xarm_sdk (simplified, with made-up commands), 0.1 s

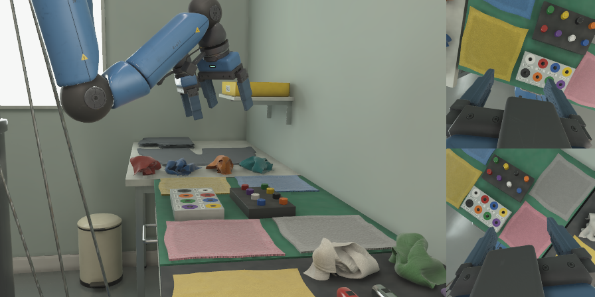R 461 -3 1125, 32 32 -89, 69 -72 -1, 94. L 415 344 1071, 23 5 -97, 13 -99 -2, 94. Base. Camera 246 -1070 1181, 18 97 -15, 98 -18 1
right.set_servo_cartesian([461.4, -3.3, 1125.5, -179.6, -27.0, 43.7])
right.set_gripper_position(850)
left.set_servo_cartesian([414.8, 344.0, 1070.9, -179.0, -13.8, 7.2])
left.set_gripper_position(850)
base.move(0.0, 0.0, 0.0)

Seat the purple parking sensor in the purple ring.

right.set_servo_cartesian([456.0, -29.6, 1117.2, -179.7, -27.5, 49.2])
left.set_servo_cartesian([416.5, 308.1, 1046.8, -179.2, -10.2, 5.3])
base.move(0.0, 0.1, 0.0)
